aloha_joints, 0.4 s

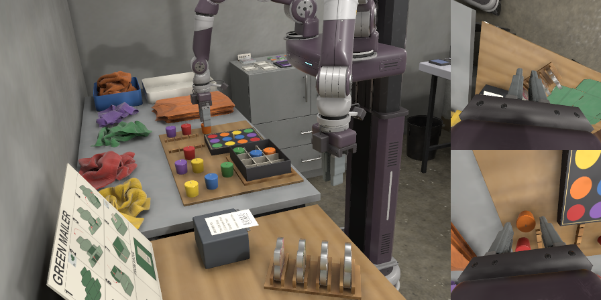R joints 8 59 16 93 1 12 -10, 447 -244 59, 0 0 -100, 0 100 0, 56. L joints 54 52 5 95 -1 27 -42, 314 543 159, 0 1 -100, -20 98 1, 16. Torso joints 829. Base. Camera 746 1337 634, -21 -89 -40, -96 26 -8
[0.946, 0.904, 0.095, 1.661, -0.014, 0.476, -0.735, 0.17, 0.147, 1.030, 0.285, 1.614, 0.025, 0.211, -0.168, 0.60, 0.829, 0.000, 0.000, 0.000]

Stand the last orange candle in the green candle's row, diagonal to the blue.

[0.946, 0.904, 0.095, 1.662, -0.014, 0.476, -0.735, 0.17, 0.146, 1.048, 0.289, 1.602, 0.026, 0.200, -0.168, 0.60, 0.829, 0.000, 0.000, 0.000]
